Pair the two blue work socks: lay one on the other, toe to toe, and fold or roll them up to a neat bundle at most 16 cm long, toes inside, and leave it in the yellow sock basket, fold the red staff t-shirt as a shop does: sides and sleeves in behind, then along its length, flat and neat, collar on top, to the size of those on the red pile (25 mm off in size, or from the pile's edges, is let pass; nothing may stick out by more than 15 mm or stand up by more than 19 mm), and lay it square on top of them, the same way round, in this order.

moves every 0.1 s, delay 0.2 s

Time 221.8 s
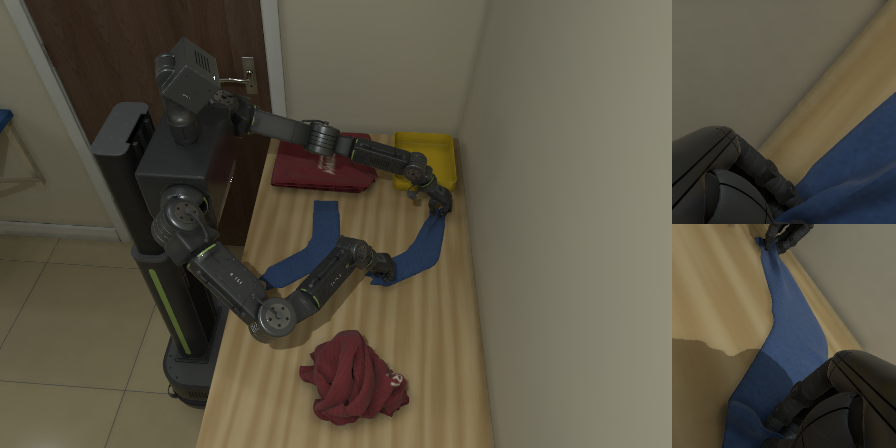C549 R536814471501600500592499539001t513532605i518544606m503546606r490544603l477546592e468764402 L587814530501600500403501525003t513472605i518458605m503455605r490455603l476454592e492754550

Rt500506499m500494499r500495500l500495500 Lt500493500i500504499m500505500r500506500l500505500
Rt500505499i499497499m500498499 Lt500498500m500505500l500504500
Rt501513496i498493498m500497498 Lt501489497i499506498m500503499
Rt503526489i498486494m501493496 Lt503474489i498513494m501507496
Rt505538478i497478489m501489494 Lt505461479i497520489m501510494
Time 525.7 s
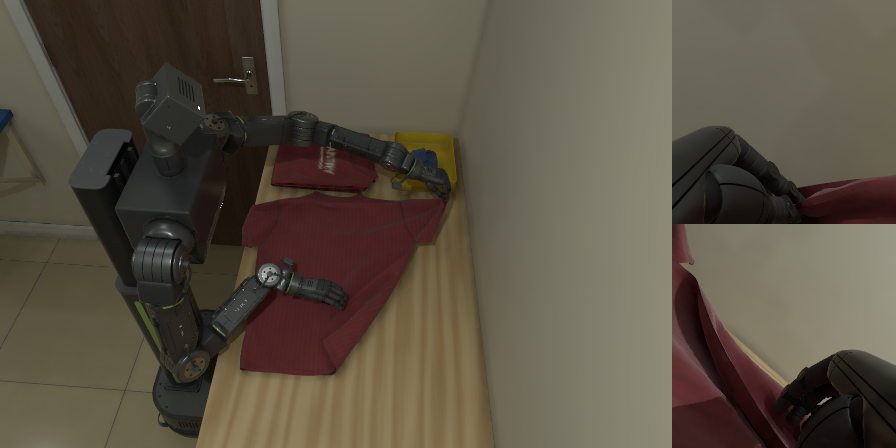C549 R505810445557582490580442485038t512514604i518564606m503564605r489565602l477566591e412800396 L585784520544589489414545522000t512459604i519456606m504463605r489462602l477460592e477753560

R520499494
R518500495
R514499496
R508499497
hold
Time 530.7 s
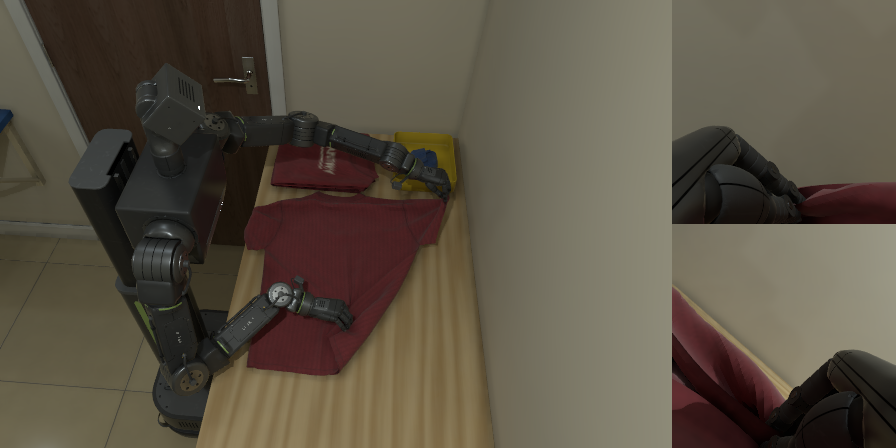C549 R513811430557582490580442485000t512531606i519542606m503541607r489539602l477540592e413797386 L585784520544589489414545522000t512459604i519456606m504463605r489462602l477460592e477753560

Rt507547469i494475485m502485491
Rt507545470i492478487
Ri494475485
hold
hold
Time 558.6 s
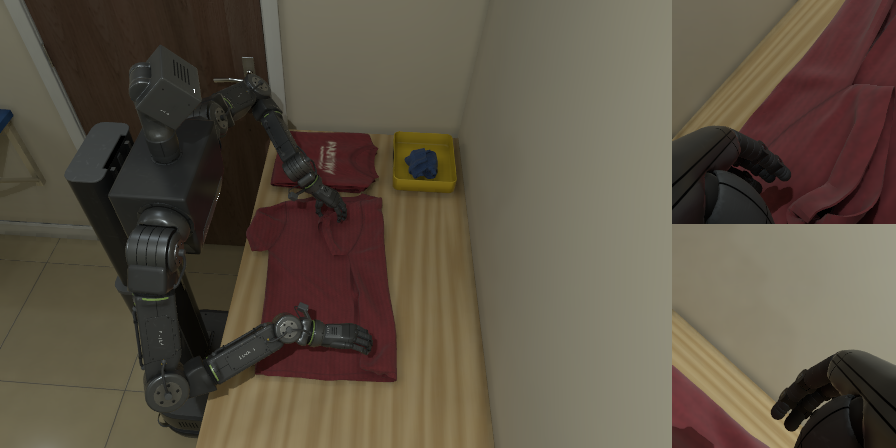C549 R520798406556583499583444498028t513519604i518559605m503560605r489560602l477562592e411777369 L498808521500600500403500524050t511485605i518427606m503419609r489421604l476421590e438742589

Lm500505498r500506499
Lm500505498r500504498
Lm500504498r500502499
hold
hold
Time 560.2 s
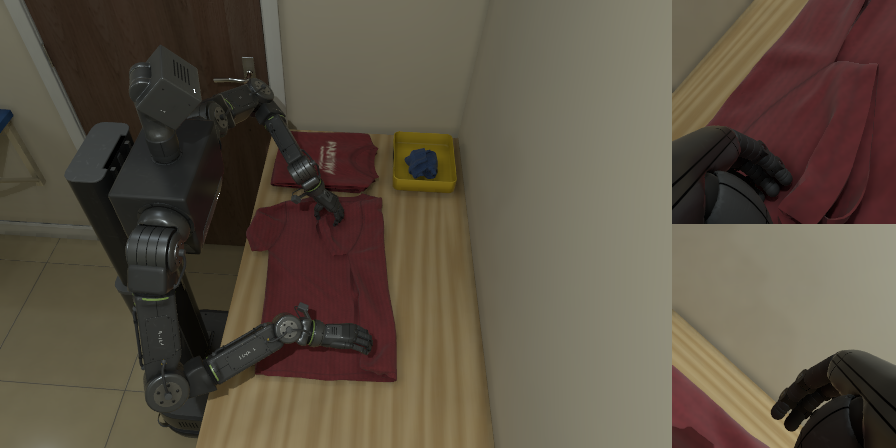C549 R520798406556583499583444498028t513519604i518559605m503560605r489560602l477562592e411777369 L496813521487599503404487524043t511485605i518430605m503430605r489430602l477425592e440744587

hold
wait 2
Lt498511500
Lt495521499
Lt495526497
Lt496525494
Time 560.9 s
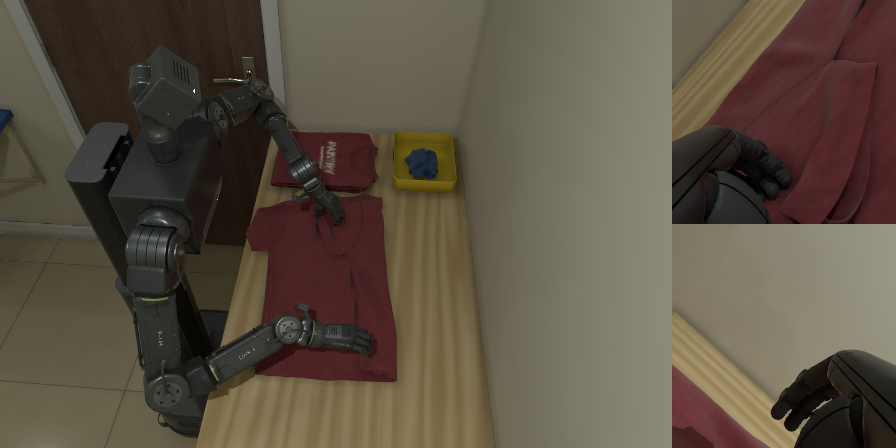C549 R520798406556583499583444498028t513519604i518559605m503560605r489560602l477562592e411777369 L496813521487599503404486524052t510494605i518430605m503430605r489430602l477425592e440745587

Lt497522492
Lt498517492
hold
hold
hold
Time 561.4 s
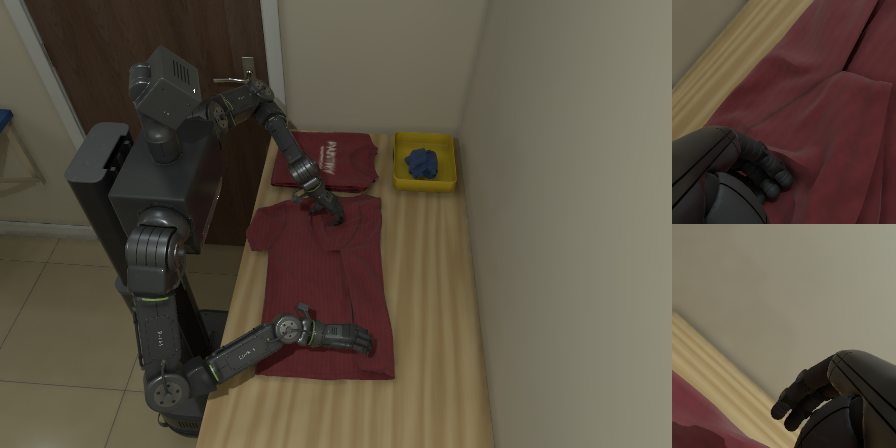C549 R520798406556583499583444498028t513519604i518559605m503560605r489560602l477562592e411777369 L496813521487599503404486524074t505519599i518433605m503432605r489430602l477425592e440745587

hold
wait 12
L500496500499500497500t509482507i500482500m500482500r500487500l500492497
L501490500498500494500t510485507i500474498m500473499r500484500l500488494
L502484500497500490500t510487505i500474495m501471497r500483500
L503479500497500488500t505497501m501485497
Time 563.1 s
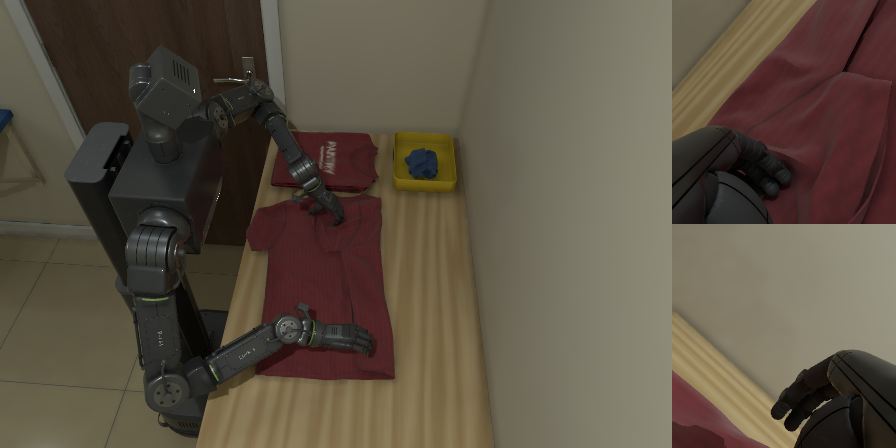C549 R520798406556583499583444498028t513519604i518559605m503560605r489560602l477562592e411777369 L496812521489599503404489524078t512508604i518417605m503417606r489419603l477419589e439744587

L503476499497500486500t500504499i500499500m500501500l499496498
L504475499496500486500t497506498i500505502m500507502l499496498
L505475499496500486500i500506503
L507475499496500486500t498503499m500503501
L509474499497500487500
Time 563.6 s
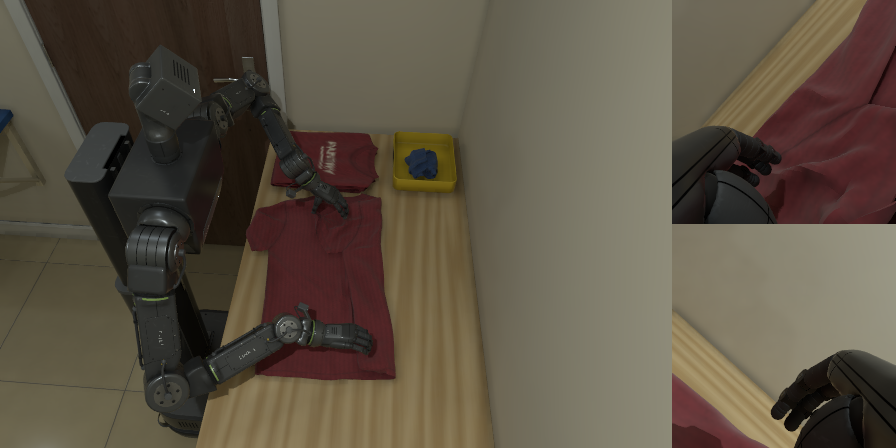C549 R520798406556583499583444498028t513519604i518559605m503560605r489560602l477562592e411777369 L499801521511599497403511524081t513509603i518409604m504409605r489410602l476412586e436739590

L511473498497500488500
L515473497497500488500
L518472497497500488500
L519472497497500489500
L520472497497500489500
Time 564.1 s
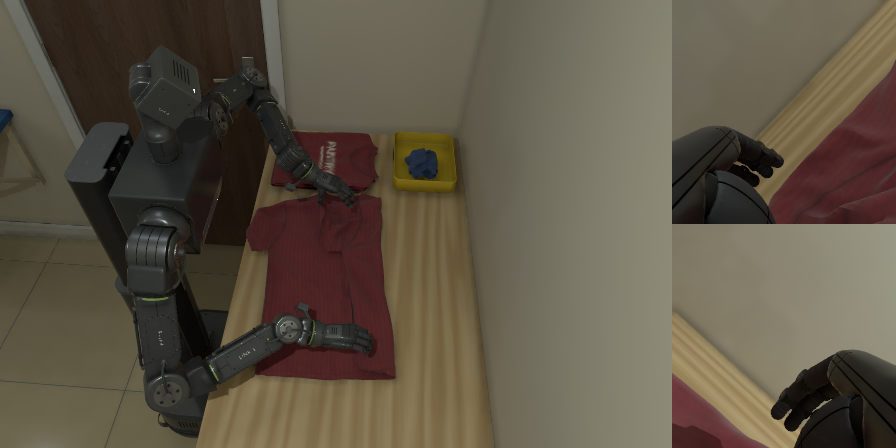C549 R520798406556583499583444498028t513519604i518559605m503560605r489560602l477562592e411777369 L506790520528596493407529523081t513511603i518410604m504410605r489410602l476412586e434735592

L518475497497500490500
L515479497498500492500
L509486498499500495500
hold
L501497499
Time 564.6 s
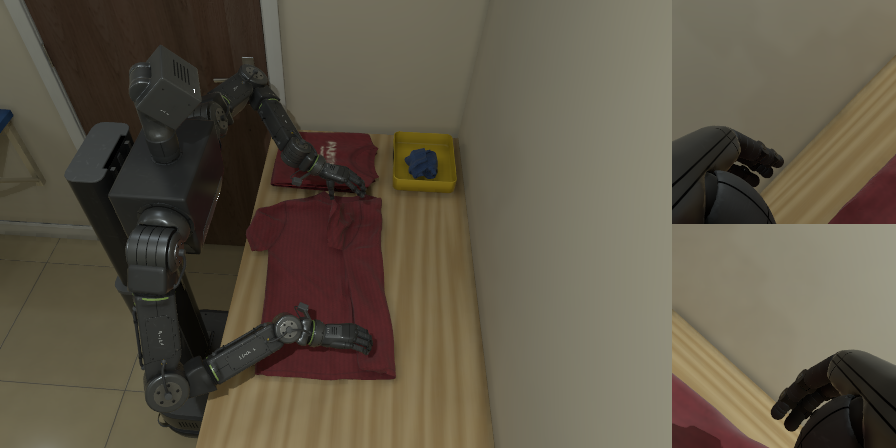C549 R520798406556583499583444498028t513519604i518559605m503560605r489560602l477562592e411777369 L513781519538592490411540522081t513511603i518410604m504410605r489410602l476412586e436735591

hold
hold
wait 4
L505493499
L512485499
L519477498
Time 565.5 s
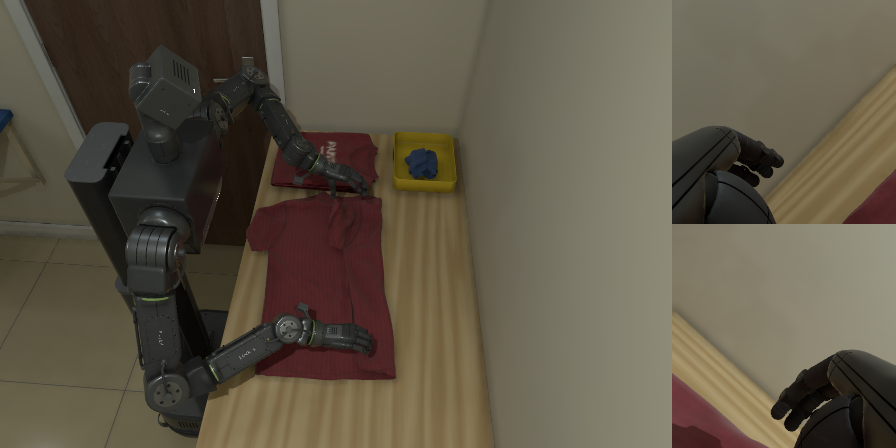C549 R520798406556583499583444498028t513519604i518559605m503560605r489560602l477562592e411777369 L514780519539592490411540522081t513511603i518410604m504410605r489410602l476412586e436735591

L523473497
L527471496e519501494
L529469496
L530471496
L530474497
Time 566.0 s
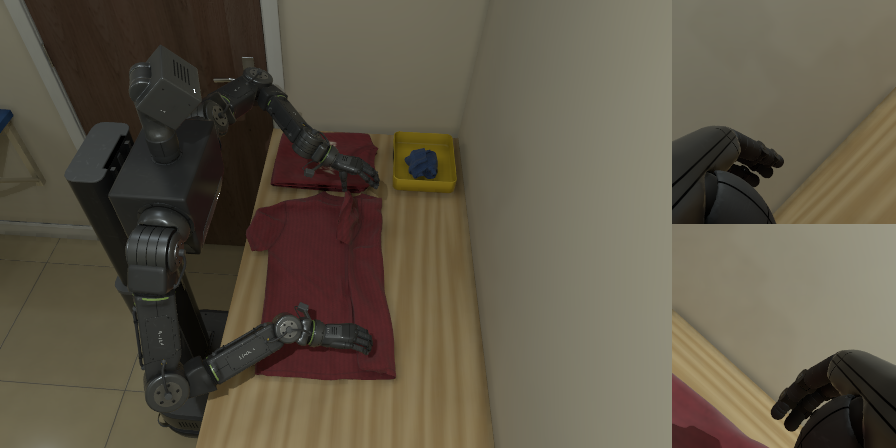C549 R520798406556583499583444498028t513519604i518559605m503560605r489560602l477562592e411777369 L524769518539592490411540522081t513511603i518410604m504410605r489410602l476412586e443736589

L531479497
L533483497
L536485497
L538487497
L538488497
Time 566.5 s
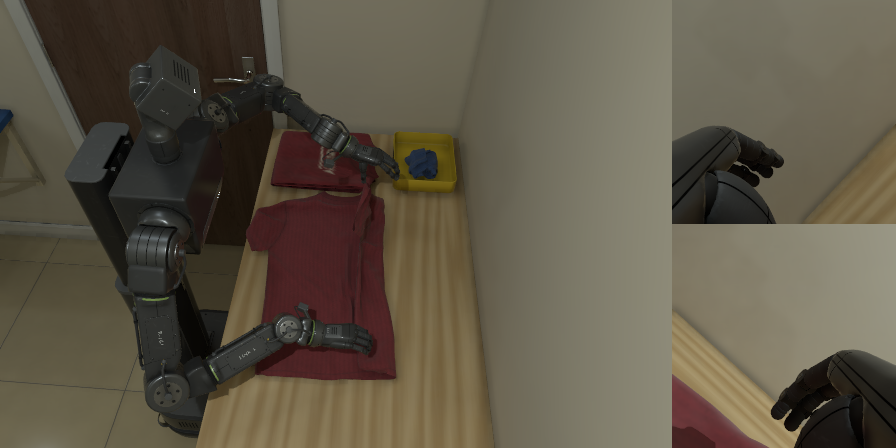C549 R520798406556583499583444498028t513519604i518559605m503560605r489560602l477562592e411777369 L538761517539592490411540522081t513511603i518410604m504410605r489410602l476412586e452739584

L536489498
L532490498
L527492498
L517495499
L508497500500500499500
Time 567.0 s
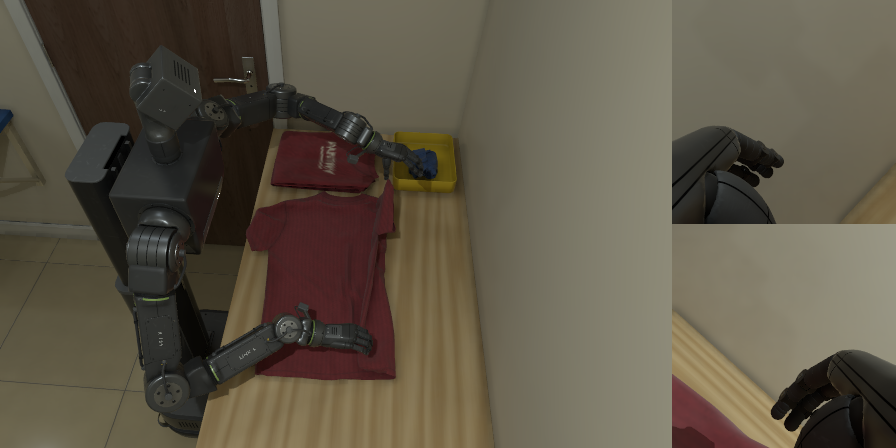C549 R520798406556583499583444498028t513519604i518559605m503560605r489560602l477562592e411777369 L554757516539592490411540522081t513511603i518410604m504410605r489410602l476412586e462740577

hold
hold
hold
hold
hold
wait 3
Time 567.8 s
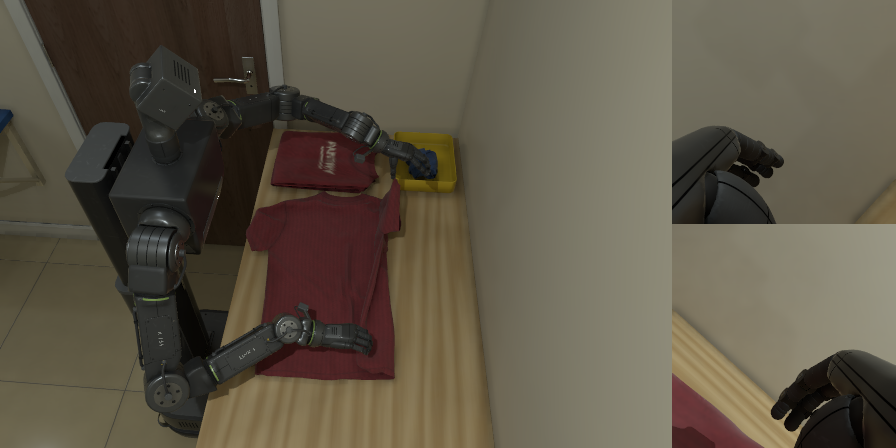C549 R520798406556583499583444498028t513519604i518559605m503560605r489560602l477562592e411777369 L556756516539591490411540522081t513511603i518410604m504410605r489410602l476412586e463741576

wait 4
L499499499
L500499499 B499500500
L502499498 B497501500
L503499498 B496501500
L504499498 B495502500
L507499497 B493502500
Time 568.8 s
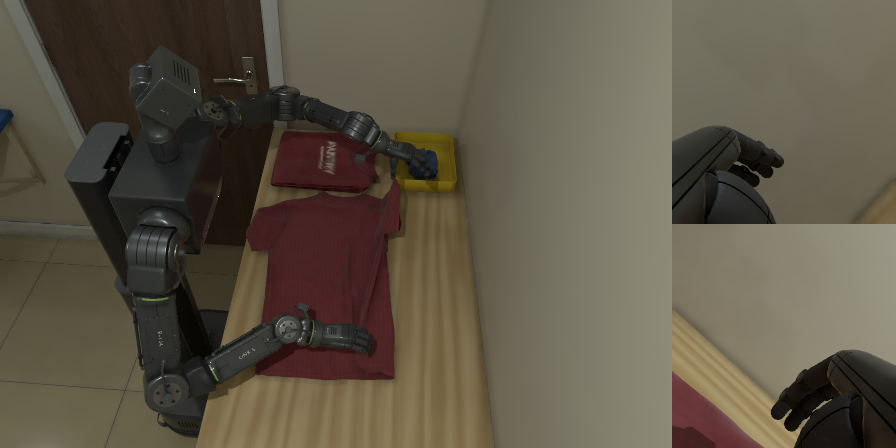C549 R519798406556583499583444498028t513519604i518559605m503560605r489560602l477562592e410777369 L556756516539591490411540522081t513511603i518410604m504410605r489410602l476412586e463741576

L509499497 B491502500
L510499496 B491502500
L511499495 B490503500
L513500494e511498490 B488503500
L514499495 B487504500
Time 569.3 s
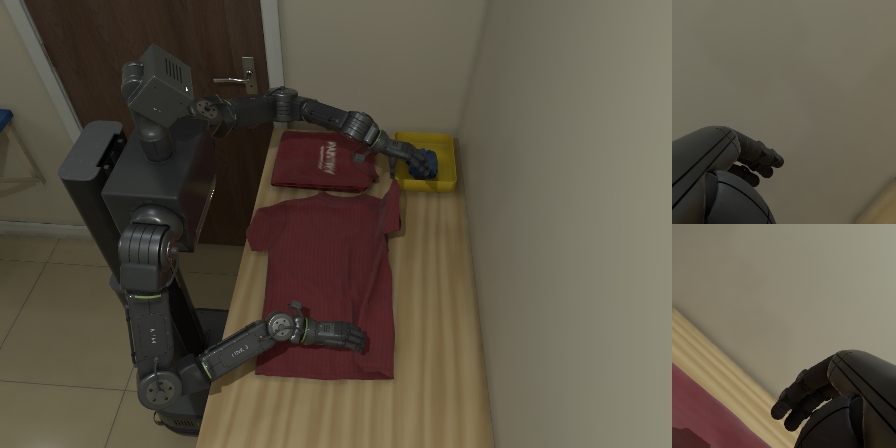C549 R515798408556583499583444498028t513519604i518559605m503560605r489560602l477562592e405777371 L556756516539592490411540522081t513511603i518410604m504410605r489410602l476412586e462741574

L514498494 B487504500
L515498494 B486504500
L517500493 B485504500
L518499493 B485504500
L518499493 B485504500
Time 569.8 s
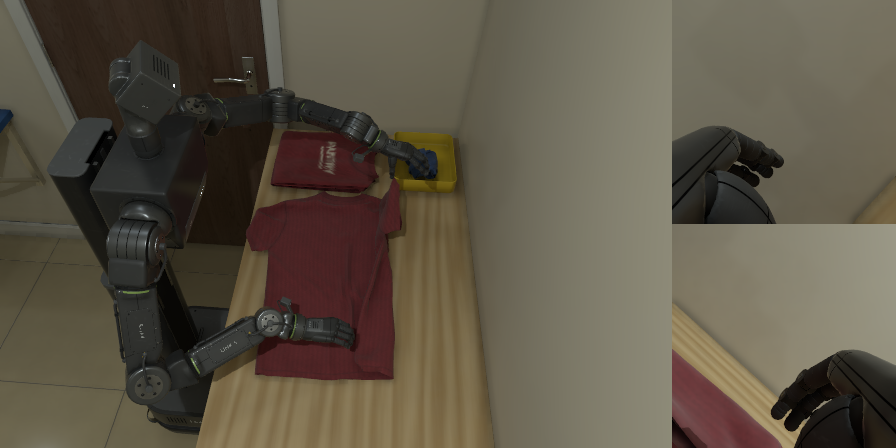C549 R507798411556583499583444498028t513519604i518559605m503560605r489560602l477562592e398777373 L555756516539592490411540522081t513511603i518410604m504410605r489410602l476412586e459741572

L519499493 B484505500
L519499492 B484505500
L518498493 B484504500
L518499493 B484504500
L518499492 B484504500
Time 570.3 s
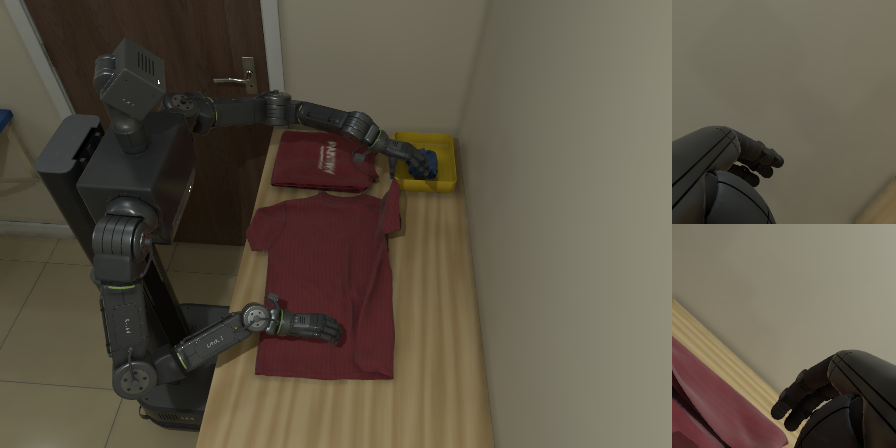C549 R499798414556583499583444498028t513519604i518559605m503560605r489560602l477562592e390777376 L555756516539592490411540522081t513511603i518410604m504410605r489410602l476412586e457740568

L518499492 B485504500
L517499493 B485504500
L517499494 B486504500
L516499494 B487504500
L515499494 B487504500
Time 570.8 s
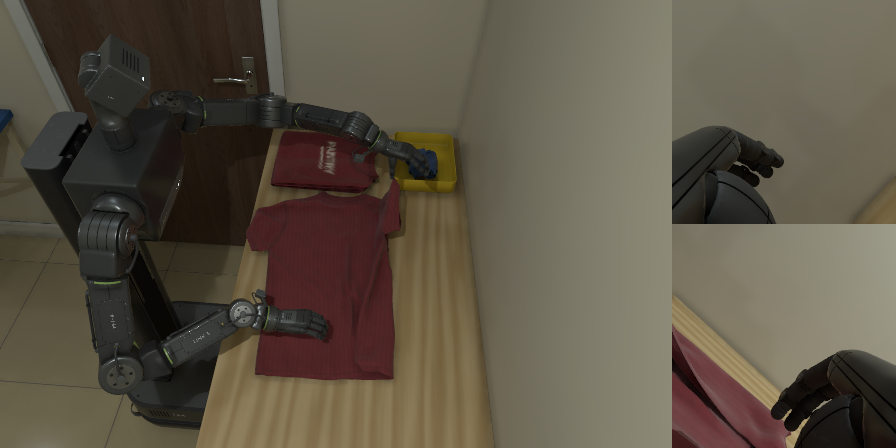C549 R491798416556583499583444498028t513519604i518559605m503560605r489560602l477562592e381777379 L555756516539592490411540522081t513511603i518410604m504410605r489410602l476412586e454739563

L514499495 B488504500
L511498495 B489503500
L510499496 B491502500
L509499496 B492502500
L508499496 B493502500
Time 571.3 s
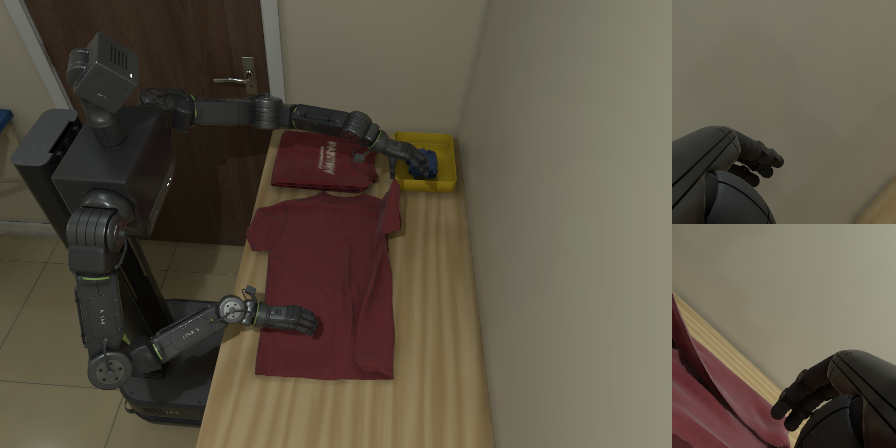C549 R484798419556583499583444498028t513519604i518559605m503560605r489560602l477562592e375777381 L555756516539592490411540522081t513511603i518410604m504410605r489410602l476412586e451737559

L507499497 B494502500
L504499499 B496501500
R499499500 L503499499 B497501500
hold
hold
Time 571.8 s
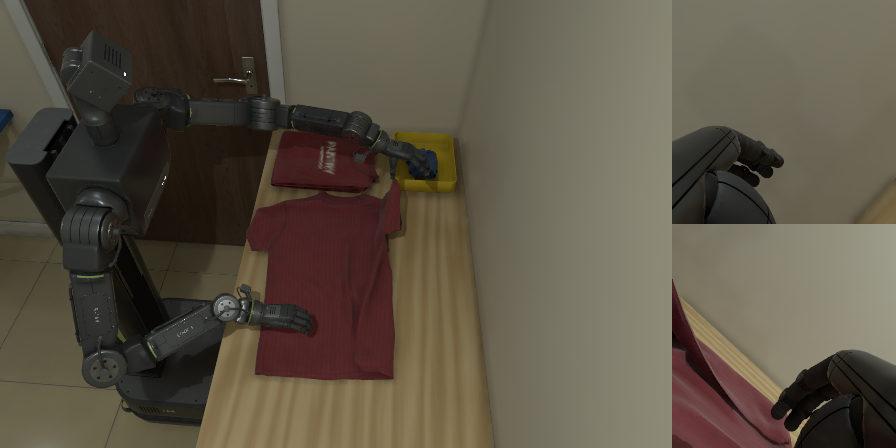C549 R482798420556583499583444498028t513519604i518559605m503560605r489560602l477562592e373777382 L556756516539592490411540522081t513511603i518410604m504410605r489410602l476412586e450735556

L499499500
hold
hold
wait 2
L489501501
L479503501
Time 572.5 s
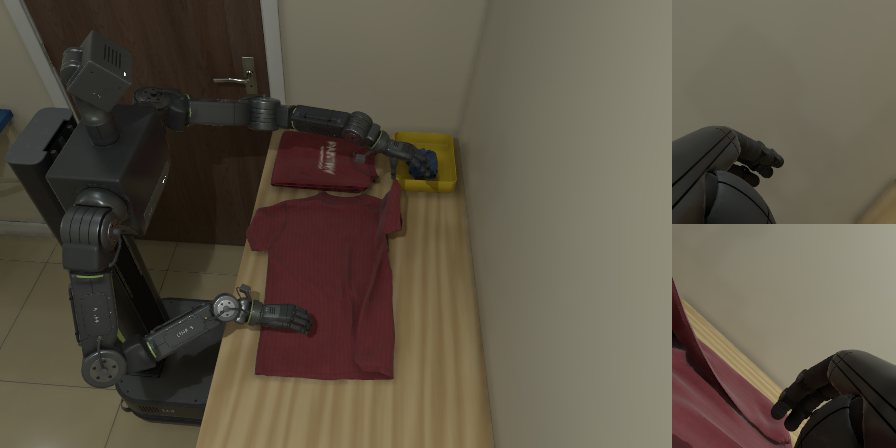C549 R482798420556583499583444498028t513519604i518559605m503560605r489560602l477562592e373777382 L556756516539591490411540522081t513511603i518410604m504410605r489410602l476412586e450735556

L468505502
L461506503
L457507503
L455509503
L456510503
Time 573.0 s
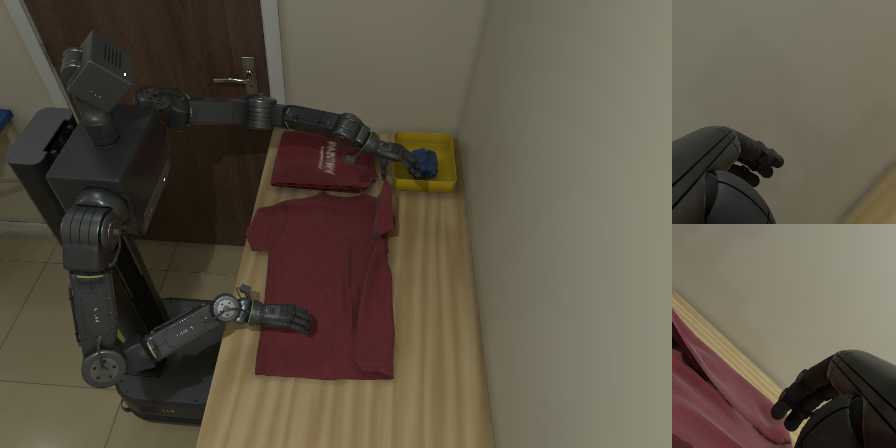C549 R482798420556583499583444498028t513519604i518559605m503560605r489560602l477562592e373777382 L546758516540591490411541522081t513511603i518410604m504410605r489410602l476412586e444741567

L458511503
L462513502
L466515502
L469518502500500500500e481508517
L470520502500500499500
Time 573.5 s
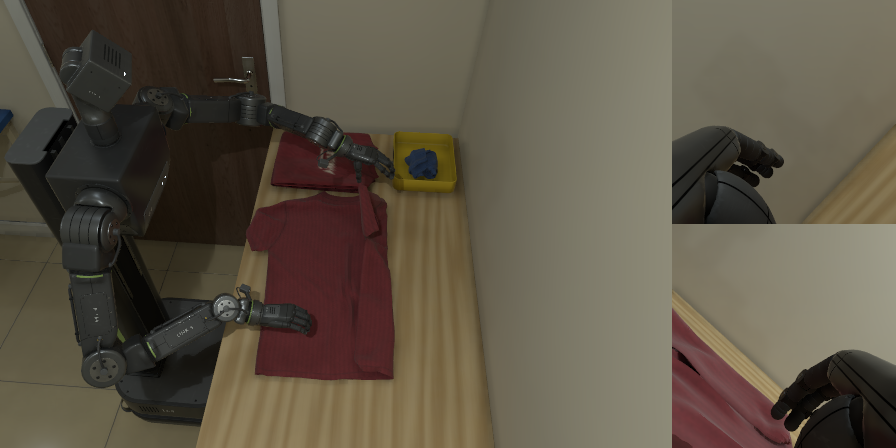C549 R482798420556583499583444498028t513519604i518559605m503560605r489560602l477562592e373777382 L529763517540591490411541522081t513511603i518410604m504410605r489410602l476412586e434747577

L471522501499501499500
L473524501499501499500
L475525502499500499500
L477527502500500498500
L478528502
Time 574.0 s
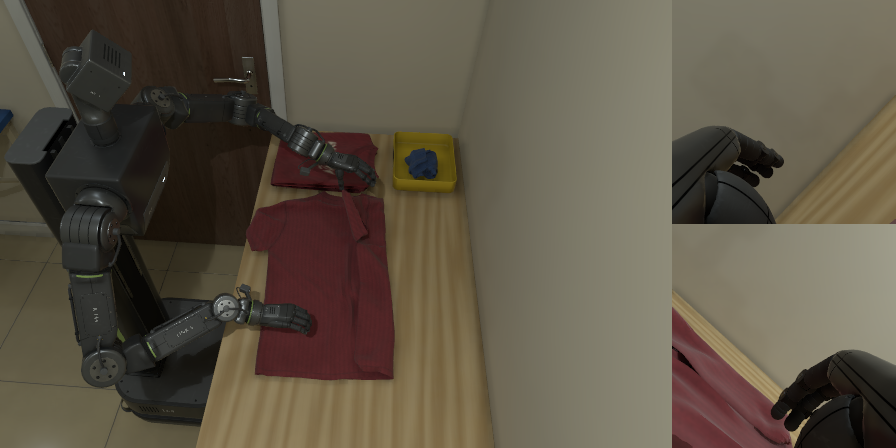C549 R482798420556583499583444498028t513519604i518559605m503560605r489560602l477562592e373777382 L517772518541590490412543522081t513511603i518410604m504410605r489410602l476412586e426752583

L479530501500500498500
L480532501
L482533501499500499500
L484533501499500498500
L486532501e485513500
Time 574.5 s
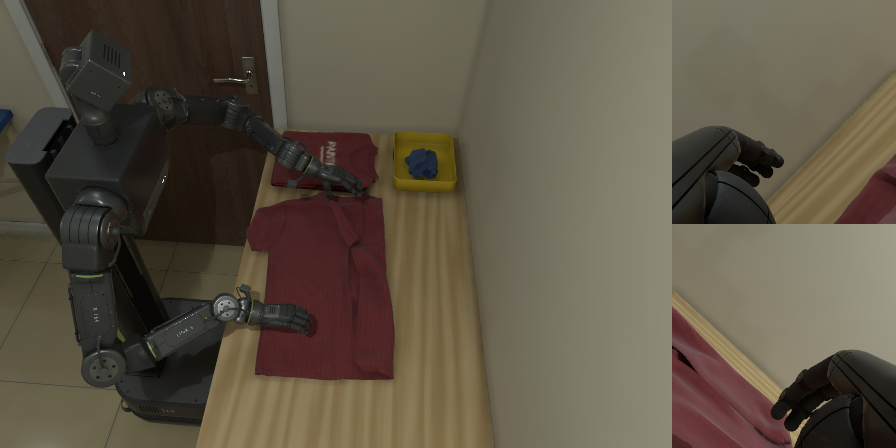C549 R482798420556583499583444498028t513519604i518559605m503560605r489560602l477562592e373777382 L508786519544589489413545521081t513511603i518410604m504410605r489410602l476412586e417758585

L487531501499500498500
L489529501499500497500
L491525500
L493521500500500497500
L495514501
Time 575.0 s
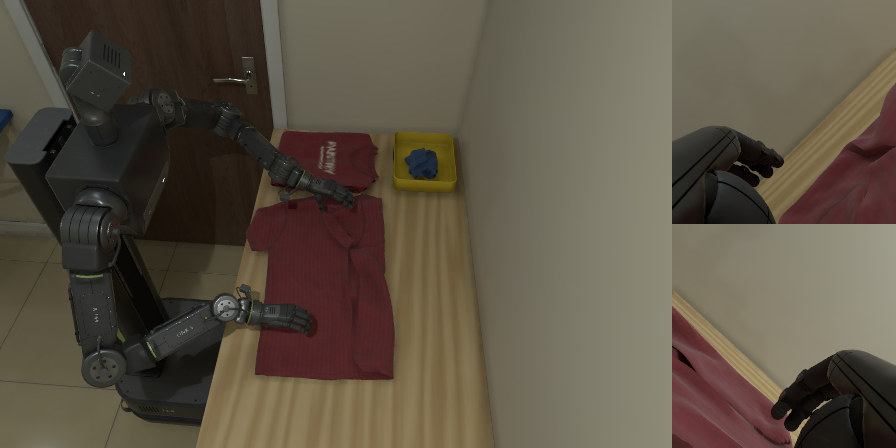C549 R482798420556583499583444498028t513519604i518559605m503560605r489560602l477562592e373777382 L503798519547588488415548521081t513511603i518410604m504410605r489410602l476412586e411764584

L497507500
hold
hold
hold
R501498509500497501500t500505500i500495500m500495500r501495500l500494500
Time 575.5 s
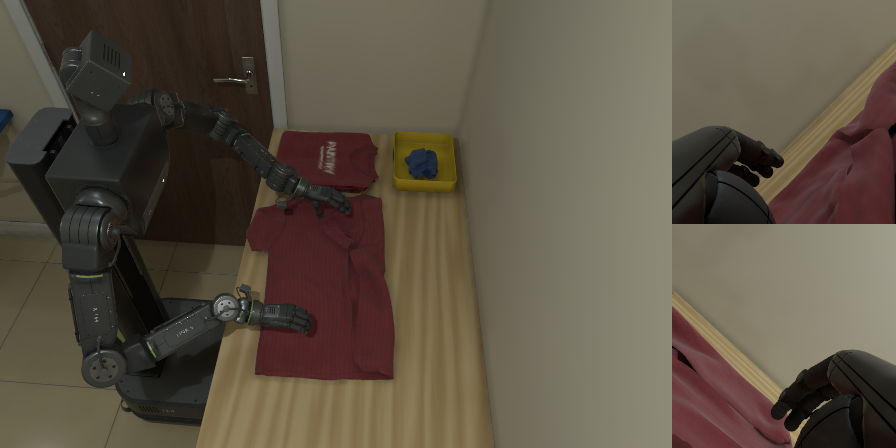C549 R482798420556583499583444498028t513519604i518559605m503560605r489560602l477562592e373777382 L502803519548587488416550521081t513511603i518410604m504410605r489410602l476412586e409766583

R503497519500493502500t500511500i500490500m500489500r501490500l500489500
R505496529500489503500t500505499i500498500m500499500r500494500l500495500
R506495535500486504500t502518494i499491497m500496498r500495500l501496500
R506495540499484505500t500502500i500497500m500496500l501497500
R507494544499483505500m500496500r500496500
R508494547499482505500t499496503i500499502m500497501l500498500
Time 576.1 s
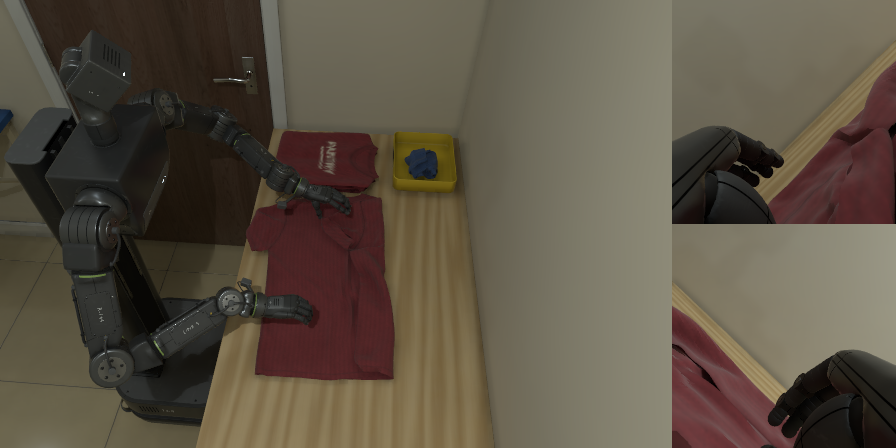C549 R484797431552585506585448511004t514534602i517549604m503552604r490551602l477553592e381776381 L502803519548587488416550521081t513511603i518410604m504410605r489410602l476412586e409766583

R508494549499482505500t500506498i500497499m500498499
R508494549499481505500t503523490i499487495m500493497
R508494549499481505500t500499500i500499500m500499500
R508495548499482504500t499493503i500503501
R508496546499483503500i500502501e539489512 L499500500499500500500
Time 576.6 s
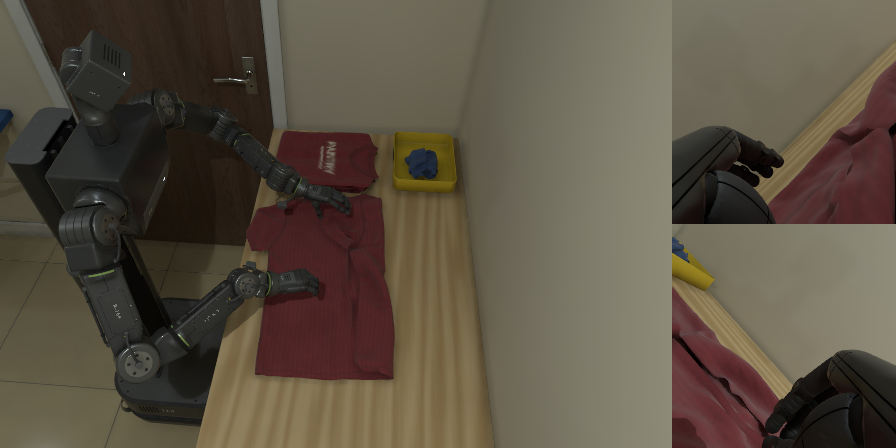C549 R487795450543589516583454532000t513539601i517546604m503546603r489548602l477551592e396774384 L502803519548587488416550521081t513511603i518410604m504410605r489410602l476412586e409766583

R508498545499484503500 L499500500497501501500
R507499544499484502500 L500500501495501502500
R507500545499484502500 L500500502491502504500
R507502546499483501500 L501501503487502505500
R508503546500483501500 L501502503484503507500
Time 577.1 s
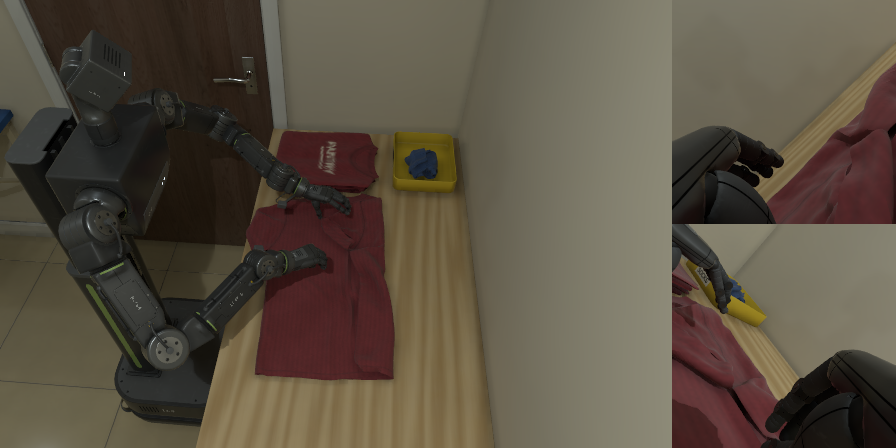C549 R491795470534591523575459552006t512530605i517548605m503548605r489548602l477551592e412770391 L502803519547587485415549520081t513511603i518410604m504410605r489410602l476412586e408766583

R508504546500484501500 L501503504481504509500
R507504545500485501500 L501504504480505510500
R507505543499485501500 L501504504480505510500
R506506540499486501500 L501503504481504509500
R506507536499488501500 L501502504483504508500
